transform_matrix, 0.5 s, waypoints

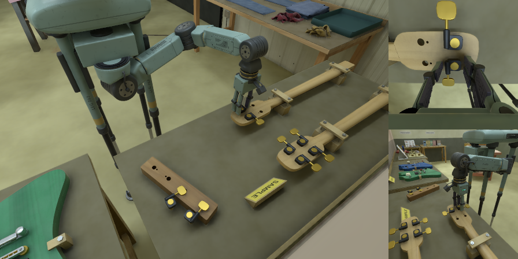R 495 417 98, -1 1 -100, 10 -100 -1, 47. Base. Camera 1001 -50 665, -62 30 -73, 45 89 -1
matrix: 0.995 0.097 -0.008 0.495 0.097 -0.995 0.012 0.417 -0.007 -0.013 -1.000 0.098; gripper: 0.047
base: 0.000 0.000 0.000

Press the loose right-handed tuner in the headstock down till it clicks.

matrix: 0.995 0.097 -0.001 0.494 0.097 -0.995 0.002 0.415 -0.001 -0.002 -1.000 0.111; gripper: 0.006
